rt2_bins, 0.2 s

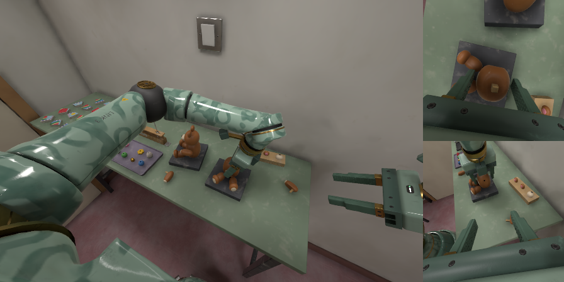R 465 -158 157, 15 81 -57, 98 -18 1, 64. L 487 110 60, 0 34 -94, 100 -1 -1, 70. Base. Head 26 45. Camera 173 36 495, 64 31 -71, 44 -90 0

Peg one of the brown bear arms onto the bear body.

0 124 144 127 128 128 130 97 128 126 142 128 128 128 93 128 128 128 128 128
